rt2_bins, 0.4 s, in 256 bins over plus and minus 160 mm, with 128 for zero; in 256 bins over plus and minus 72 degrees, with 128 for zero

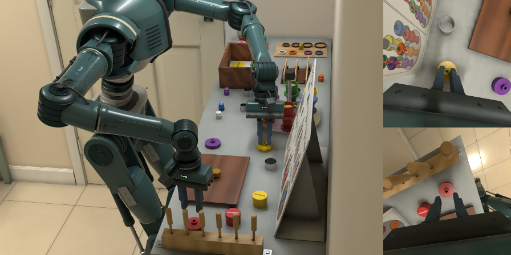R 321 -498 70, 0 1 -100, -98 20 0, 29. L 460 -118 29, 1 -31 -95, -100 -6 1, 14. Base. Camera 643 -1635 1009, -22 83 -52, 97 21 -8

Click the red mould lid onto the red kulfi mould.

0 128 128 128 128 128 128 187 132 134 202 128 128 129 254 128 128 128
